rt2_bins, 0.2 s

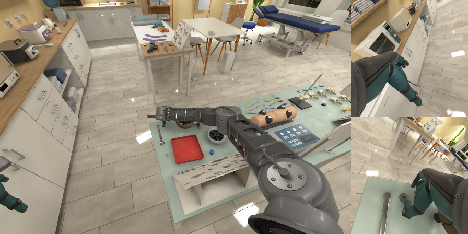R 584 -578 31, 0 0 -100, 36 -93 0, 27, tips 16 18 106, 16 76 108, 6 43 74, -10 40 66. L 600 60 391, 0 0 -100, -100 0 0, 96, tips 15 12 123, 21 -106 124, 4 -106 125, -13 -107 122. Head -60 47. Camera 200 -69 766, 35 -59 -73, -86 -51 0

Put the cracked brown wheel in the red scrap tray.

0 128 128 131 128 128 128 182 128 128 128 128 128 128 128 128 128 128 128 128 128 128 128 128 128 128 0 128 128 128 128 128 128 128 128 128 128 128 128 128 128
